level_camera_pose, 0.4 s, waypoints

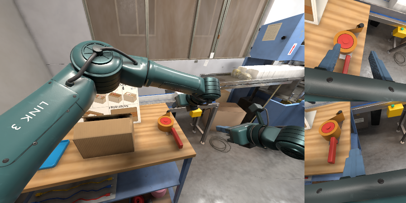R 295 322 324, -24 57 79, 96 0 29, 0. L 141 271 434, -15 70 69, 98 -1 22, 60. Base. Head 8 30. Camera 506, 0 50 87, 100 0 0
R574581331476557579596500529000 L535568359485570569598499522060 B500500500 E500500

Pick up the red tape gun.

L532607364487575565598499520060 E499500
